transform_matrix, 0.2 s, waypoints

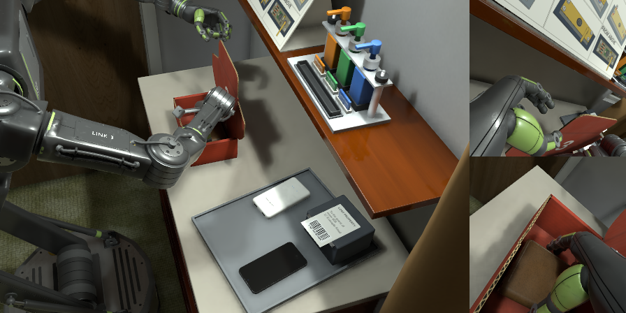R 486 63 821, -1 2 -100, 1 100 2, 96, tips 15 -11 124, 24 104 125, 6 105 125, -10 39 64, -22 39 59. L 563 201 1042, -2 -97 -25, -100 2 1, 34, tips 15 -22 124, 23 -71 125, 6 -72 126, -10 -40 66, -22 -39 59. Base. Camera 262 -930 1781, 21 66 -72, 96 -29 1
right matrix: -1.000 0.008 -0.012 0.486 0.008 1.000 0.024 0.063 0.012 0.024 -1.000 0.821; gripper: 0.096; thumb: 0.015 -0.011 0.124; index: 0.024 0.104 0.125; middle: 0.006 0.105 0.125; ring: -0.010 0.039 0.064; little: -0.022 0.039 0.059
left matrix: 0.004 -1.000 -0.021 0.563 -0.253 0.019 -0.967 0.201 0.968 0.009 -0.253 1.042; gripper: 0.034; thumb: 0.015 -0.022 0.124; index: 0.023 -0.071 0.125; middle: 0.006 -0.072 0.126; ring: -0.010 -0.040 0.066; little: -0.022 -0.039 0.059
base: 0.000 0.000 0.000

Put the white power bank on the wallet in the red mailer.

right matrix: -1.000 0.008 -0.012 0.486 0.008 1.000 0.024 0.063 0.012 0.024 -1.000 0.861; gripper: 0.092; thumb: 0.015 -0.006 0.125; index: 0.024 0.099 0.125; middle: 0.006 0.100 0.125; ring: -0.010 0.040 0.067; little: -0.021 0.039 0.058
left matrix: -0.004 -1.000 -0.025 0.563 -0.267 0.025 -0.963 0.201 0.964 0.002 -0.267 1.043; thumb: 0.015 -0.023 0.124; middle: 0.006 -0.072 0.125; little: -0.021 -0.039 0.059
base: 0.000 0.001 0.000
